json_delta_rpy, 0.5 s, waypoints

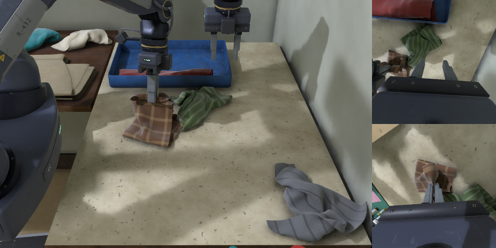R 408 139 81, -9 -27 -96, 29 91 -28, 4. L 605 198 162, 0 0 -100, 99 -12 0, 46. Base. Camera 398 -712 611, 9 80 -59, 99 -11 0

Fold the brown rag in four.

{"right": {"position": {"x": 3.1, "y": 9.7, "z": -10.0}, "rotation": {"roll": -1.4, "pitch": 0.3, "yaw": 0.0}}, "left": {"position": {"x": 0.0, "y": -0.3, "z": 0.1}}, "base": {"forward": 0.0, "left": -0.2, "turn_left": 0.0}}
